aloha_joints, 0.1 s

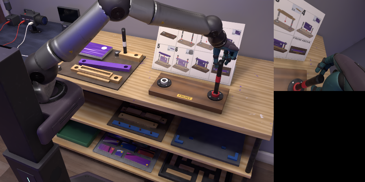R joints 63 53 14 59 10 36 -35, 501 -546 210, 0 0 -100, 87 -49 0, 32, tips 16 23 125, 24 70 126, 6 70 125, -10 40 66, -21 39 60. Torso joints 756. Base. Camera -499 -653 847, 69 35 -63, 42 -91 -4
[1.104, 0.922, 0.244, 1.034, 0.166, 0.626, -0.604, 0.33, 0.016, 0.023, 0.125, 0.024, 0.070, 0.126, 0.006, 0.070, 0.125, -0.010, 0.040, 0.066, -0.021, 0.039, 0.060, 0.756, 0.000, 0.000, 0.000]

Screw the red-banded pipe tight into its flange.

[1.105, 0.921, 0.244, 1.035, 0.166, 0.627, -0.604, 0.27, 0.015, 0.029, 0.125, 0.024, 0.064, 0.126, 0.006, 0.066, 0.126, -0.010, 0.040, 0.066, -0.021, 0.039, 0.060, 0.756, 0.000, 0.000, 0.000]
